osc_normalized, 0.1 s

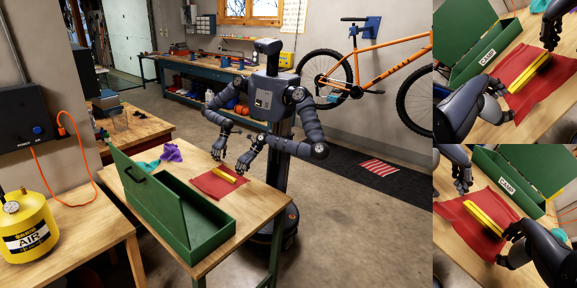R 398 -90 75, 4 5 -100, 98 21 5, 41, tips 15 19 125, 21 75 126, 4 75 126, -13 75 122, -28 77 109. L 405 101 74, 4 -4 -100, -97 23 -5, 41, tips 15 -20 124, 21 -75 125, 4 -76 125, -13 -76 122, -28 -78 109. Base. Camera 1371 953 926, -59 -66 -46, -74 68 -2

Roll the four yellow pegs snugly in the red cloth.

[0.000, -0.003, -0.006, 0.000, 0.000, 0.000, 0.13, 0.000, 0.000, 0.000, 0.000, 0.000, 0.000, 0.000, 0.000, 0.000, 0.000, 0.000, 0.000, 0.000, 0.000, 0.000, -0.007, -0.001, -0.001, 0.000, 0.000, 0.000, 0.12, 0.000, 0.000, 0.000, 0.000, 0.000, 0.000, 0.000, 0.000, 0.000, 0.000, 0.000, 0.000, 0.000, 0.000, 0.000, 0.000, 0.000, 0.000]
